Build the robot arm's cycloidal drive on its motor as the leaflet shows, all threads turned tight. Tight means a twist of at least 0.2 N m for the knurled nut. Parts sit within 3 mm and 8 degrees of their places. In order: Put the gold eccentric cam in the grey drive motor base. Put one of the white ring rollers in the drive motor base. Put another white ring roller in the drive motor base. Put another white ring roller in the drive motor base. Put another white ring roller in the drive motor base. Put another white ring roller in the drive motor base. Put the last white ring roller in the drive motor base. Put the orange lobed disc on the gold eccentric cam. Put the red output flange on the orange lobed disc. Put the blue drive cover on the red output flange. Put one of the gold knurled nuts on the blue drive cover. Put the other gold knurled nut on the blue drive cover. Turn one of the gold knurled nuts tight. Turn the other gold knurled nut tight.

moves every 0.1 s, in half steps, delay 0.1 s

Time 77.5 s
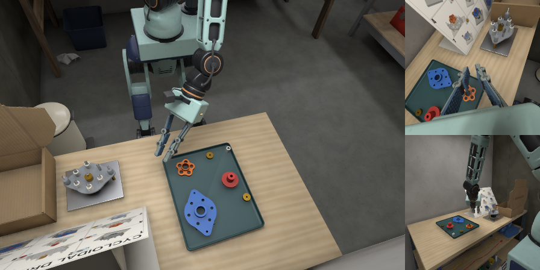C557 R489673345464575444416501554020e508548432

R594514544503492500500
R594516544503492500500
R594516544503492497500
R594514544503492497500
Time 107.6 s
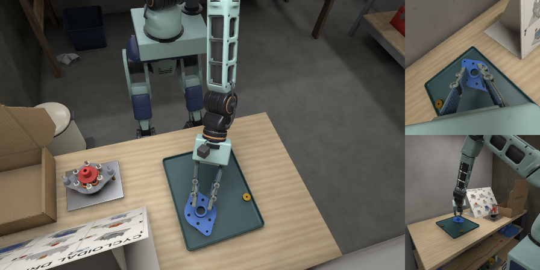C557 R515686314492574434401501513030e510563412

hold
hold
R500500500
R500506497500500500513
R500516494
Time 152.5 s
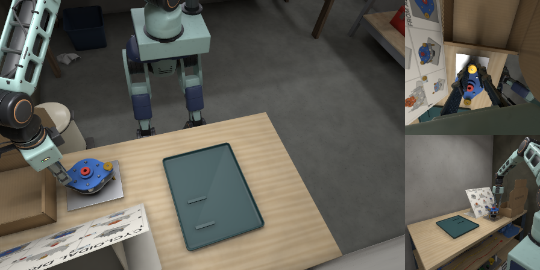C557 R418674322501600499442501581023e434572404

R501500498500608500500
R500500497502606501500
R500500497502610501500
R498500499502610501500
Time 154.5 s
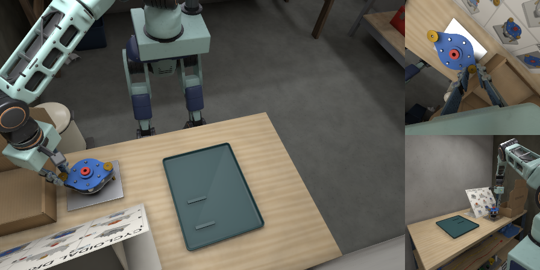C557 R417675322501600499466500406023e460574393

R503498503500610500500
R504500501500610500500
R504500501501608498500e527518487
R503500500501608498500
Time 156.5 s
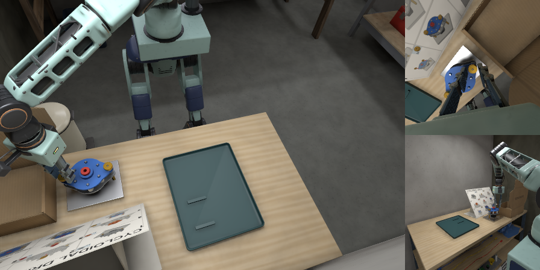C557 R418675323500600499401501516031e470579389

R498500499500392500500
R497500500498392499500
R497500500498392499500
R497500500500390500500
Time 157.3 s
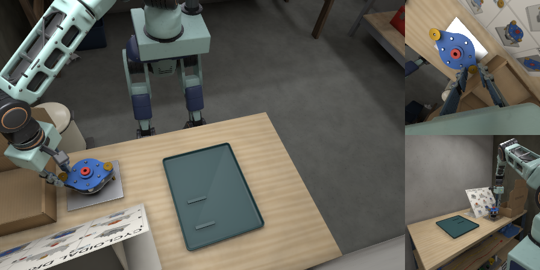C557 R417675322500600500491500400031e460574393

R498500499500392500500
R500500500500392500500
R501500498501394498500
R503500497501392498500
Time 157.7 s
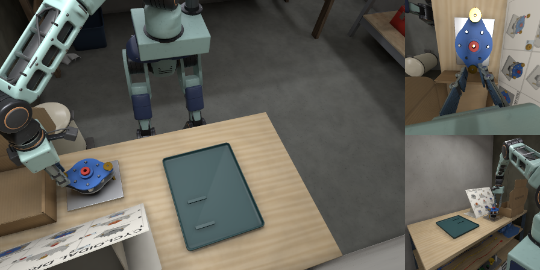C557 R417675322500600500567500425031e455573395

R501500498498392499500
R500498500498392499500
R502498501500392500500
R503502500500392500500
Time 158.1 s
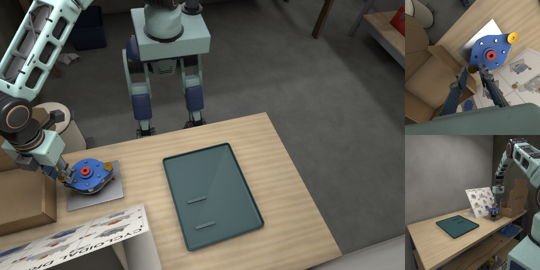C557 R417674322500600500600500499031e450572397

R503502500500392500500
R502500501500392500500
R502500501500392500500
R502500501500392500500
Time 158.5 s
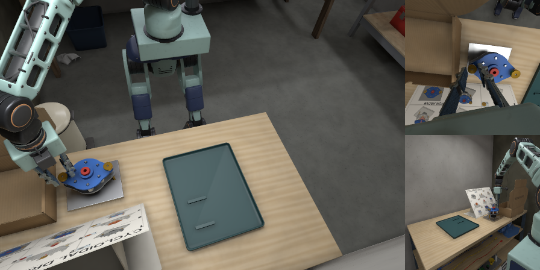C557 R418675322500600499569501572031e445571399

R500502503501394498500
R500502503501392498500
R500500503498392499500
R500500503498392499500
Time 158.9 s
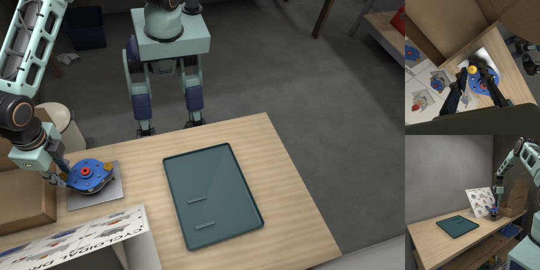C557 R418675322500600499494501600031e439572401

R499500502500392500500
R500502500500390500500
R500500500498392499500
R497498500500400500500
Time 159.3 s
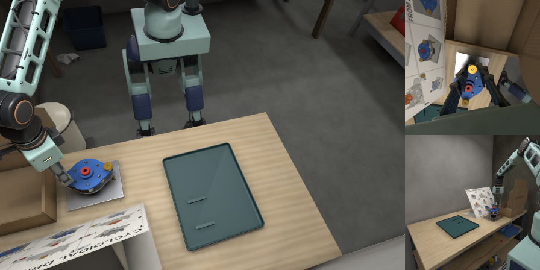C557 R418675322501600499423501564031e434573404

R497500500500438500500
hold
hold
R502500501500500500500
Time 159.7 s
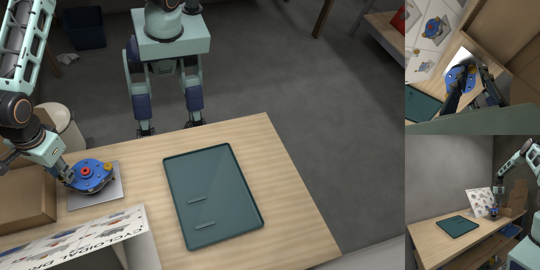C557 R418675322501600499405501531031e430574405

R500500500500500500468
hold
hold
hold
hold
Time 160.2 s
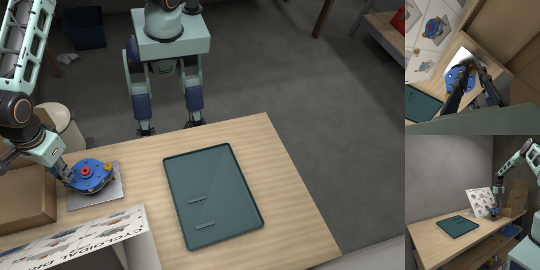C557 R418675322501600499405501531024e430574405

hold
R502500501500508500500
R503500500500546500500
R503500500500586500500
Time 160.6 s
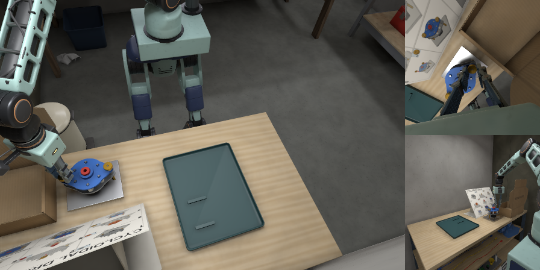C557 R418675322501600499406501533024e430574405

R503500500500604500500
R501500498500608500500
R501500498500608500500
R501500498500608500500
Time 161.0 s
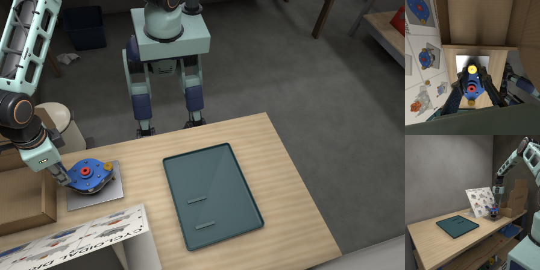C557 R418675322501600498451502587024e435572403

R501500498502608501500
R498498499502608501500
R498498499500610500500
R498498499500608500500
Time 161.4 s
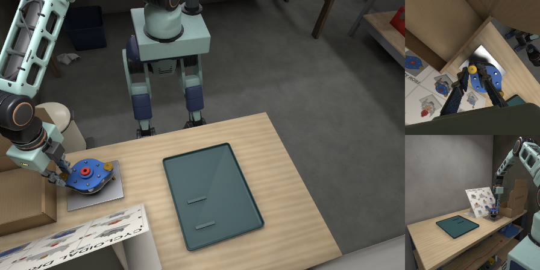C557 R418675322500600499531501595024e441571401

R498498499502608501500
R498498499502608501500
R499498502500608500500
R499498502500608500500
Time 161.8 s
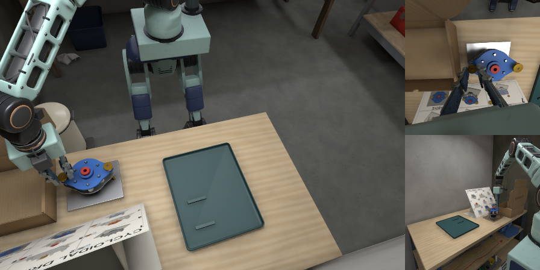C557 R418675322500600499590500543024e447571398

R499498502500610500500
R499498502500608500500
R499498502501608498500
R499498502501608498500
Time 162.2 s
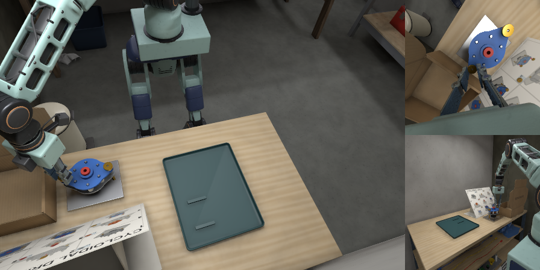C557 R417675322500600499593500462024e452572396

R500498503502608501500
R500498503502606501500
R500498503502608501500
R500498503502608501500
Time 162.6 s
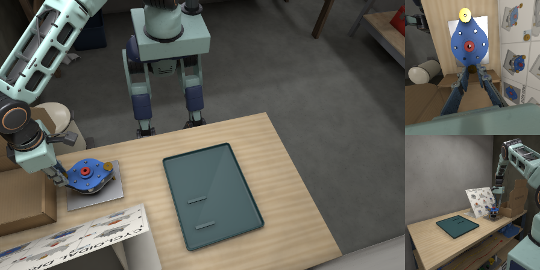C557 R417675322501600500536499407024e456573394

R502498504502608501500
R503498503500610500500
R503498503500608500500
R503498503502608501500
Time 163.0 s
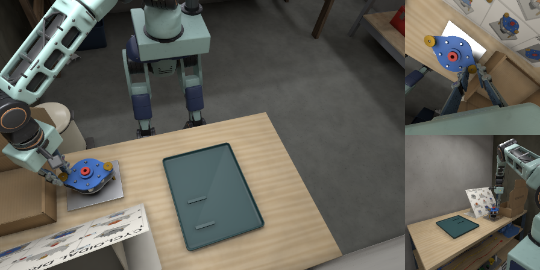C557 R417675322501600499456500410024e461574392

R502498501502608501500
R503498500500608500500
R503498500500610500500
R503498500500608500500
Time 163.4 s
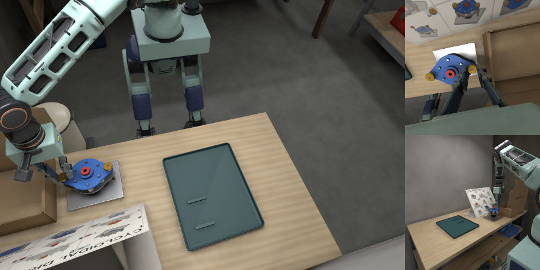C557 R417675323500600499404500472024e466577390

R503498500500608500500e527520487
R503498500500600500500
R501498498500562500500
R501498498500522500500
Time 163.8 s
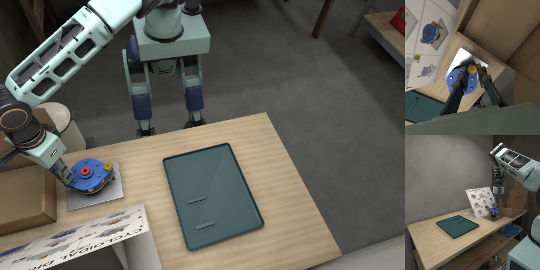C557 R417675323500600499413501549024e472580388

hold
R500498500500500500500
R500498500500500500510
R500498500500500500507
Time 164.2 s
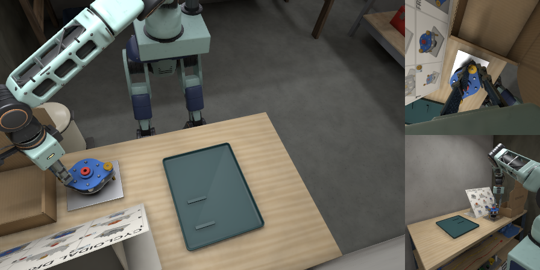C557 R418675323500600499418501557024e472581388

hold
hold
R500502500500492500500
R499502502500454500500
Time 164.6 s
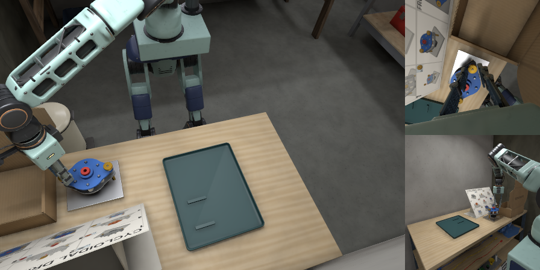C557 R418675323500600499418501557031e472581388

R499500502500414500500
R499498502500396500500
R497500500500390500500
R497500500500390500500
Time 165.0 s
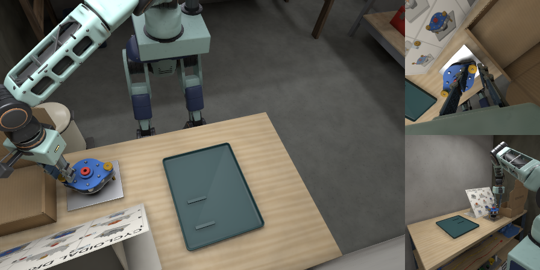C557 R417675323500600499400500507031e469578389

R498500499500392500500
R500500497500392500500
R498498499500392500500
R497498500500392500500
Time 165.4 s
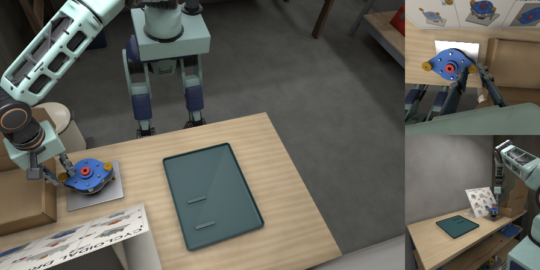C557 R417675322500600500428500431031e464576391

R500500500498392499500
R500502497498392499500
R498500499500394500500
R501500498500392500500
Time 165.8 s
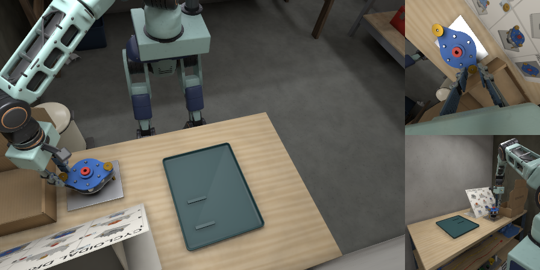C557 R417675322500600499501499400031e459574393

R501500498500392500500
R501500498500390500500
R501500498500392500500
R501500498500392500500
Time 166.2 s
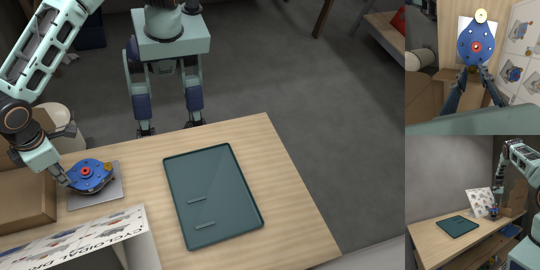C557 R417675322500600500574500433031e454572395

R503500500500394500500
R503500500500392500500
R502500501500392500500
R502500501500392500500
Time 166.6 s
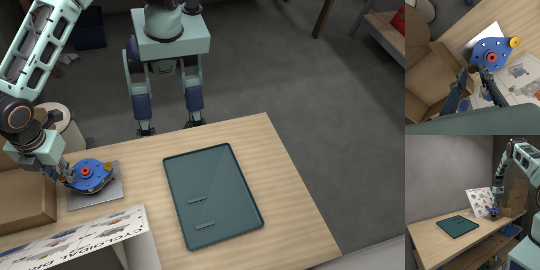C557 R418675322500600499600500508031e449571398

R502500501500392500500
R502500501500392500500
R502500501500392500500
R500500500500392500500
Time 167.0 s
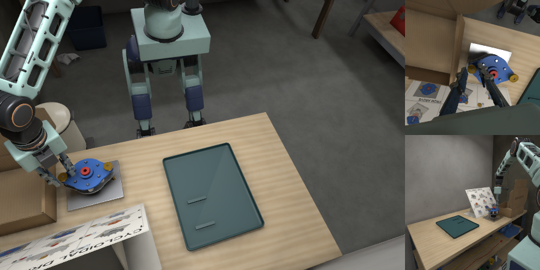C557 R418675322500600499562501579031e444571400

R500502500501392498500
R500502503501392498500
R500502503498392499500
R500500503498392499500
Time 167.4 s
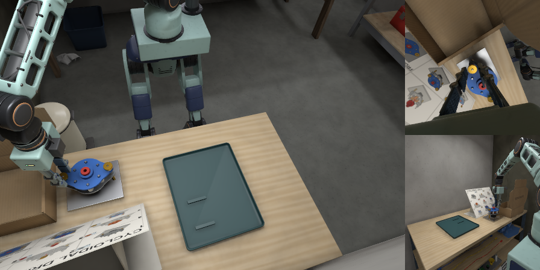C557 R418675322500600499485501599031e438572402

R499500502500392500500
R499500502500392500500
R499498502500400500500
R499500502500436500500
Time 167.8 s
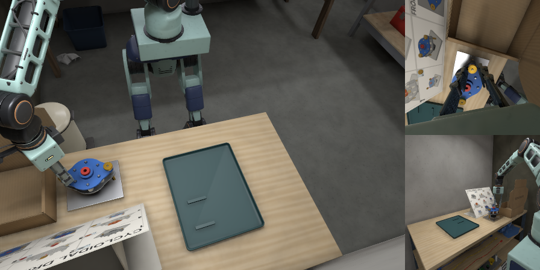C557 R418675322501600499418501557031e432573404

hold
hold
hold
R500498500500500500469
hold
